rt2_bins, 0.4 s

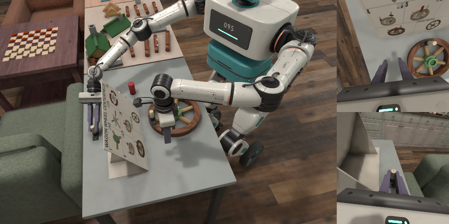R 737 -213 41, 55 63 -55, 75 -66 0, 16. L 552 90 144, 1 0 -100, -48 -88 0, 39. Base. Camera 852 521 910, -38 -52 -77, -77 64 -5

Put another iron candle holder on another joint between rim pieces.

0 127 121 134 132 124 137 254 128 128 128 128 128 128 177 128 128 128
